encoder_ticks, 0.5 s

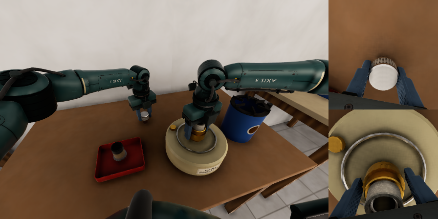R joints 105 48 -100 120 -81 86 -127, 383 -169 105, 1 0 -100, 31 -95 1, 68. L joints 97 3 -110 56 -73 78 -106, 563 14 39, 0 0 -100, 40 -91 0, 41. Torso joints 261. Base. Head -9 39. Camera 114 -13 440, 77 -12 -63, -15 -99 0
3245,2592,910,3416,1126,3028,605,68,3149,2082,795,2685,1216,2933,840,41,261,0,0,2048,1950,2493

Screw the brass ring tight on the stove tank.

3245,2592,910,3416,1125,3028,604,48,3149,2082,795,2685,1216,2933,840,31,261,0,0,2048,1950,2492
